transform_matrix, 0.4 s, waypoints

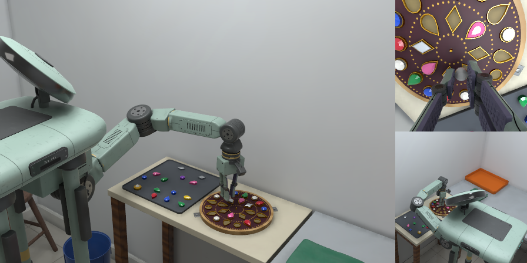R 589 -393 71, 0 1 -100, -83 56 1, 18. Base. Camera -656 -950 913, 80 44 -41, 49 -87 2
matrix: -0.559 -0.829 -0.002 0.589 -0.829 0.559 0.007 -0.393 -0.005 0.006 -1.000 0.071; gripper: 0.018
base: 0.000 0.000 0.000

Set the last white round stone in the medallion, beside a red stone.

matrix: -0.598 -0.802 0.001 0.564 -0.802 0.598 -0.001 -0.485 0.000 -0.002 -1.000 0.070; gripper: 0.015
